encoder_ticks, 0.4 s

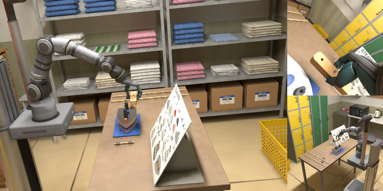R joints 23 18 13 100 9 26 -20, 560 -63 191, 0 1 -100, 100 3 0, 26, tips 13 19 104, 17 58 105, 4 58 105. Torso joints 577. Base. Camera 641 -1436 728, -2 93 -36, 100 -1 -9
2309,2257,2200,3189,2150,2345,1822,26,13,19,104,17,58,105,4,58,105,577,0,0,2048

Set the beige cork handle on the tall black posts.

2282,2216,2193,3234,2135,2334,1863,12,16,43,97,17,42,101,4,50,102,577,0,0,2048
